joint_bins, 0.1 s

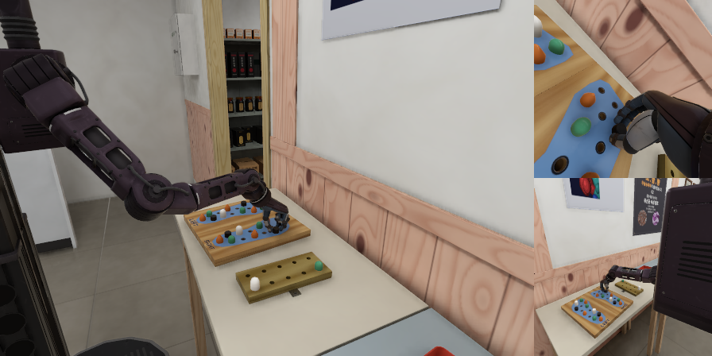R joints 26 29 -24 73 21 -55 21, 572 -271 36, -1 -3 -100, 100 -10 0, 17, tips 14 23 104, 21 50 104, 5 54 105, -8 36 47, -18 35 42. Torso joints 787. Camera 100 -945 491, 52 79 -33, 83 -55 -2

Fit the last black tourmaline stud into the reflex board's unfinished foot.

128 129 128 132 128 125 129 88 128 127 128 126 130 128 128 129 128 128 126 130 128 127 131 128
